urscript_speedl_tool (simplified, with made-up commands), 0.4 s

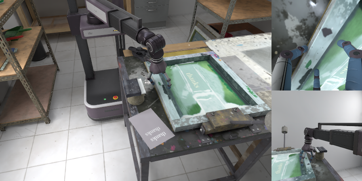R 120 650 784, 15 98 10, 97 -17 18, 102, tips 0 -37 149, 61 35 147, -60 35 146. Camera 678, -1 68 74, 100 2 0

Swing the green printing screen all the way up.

speedl(in_tool([0.000, 0.001, 0.000, 0.00, 0.00, 0.00]), a=5)
rq_move(106)
set_thumb([0.000, 0.033, -0.011])
set_index([0.000, 0.000, 0.000])
set_middle([0.000, 0.000, 0.000])
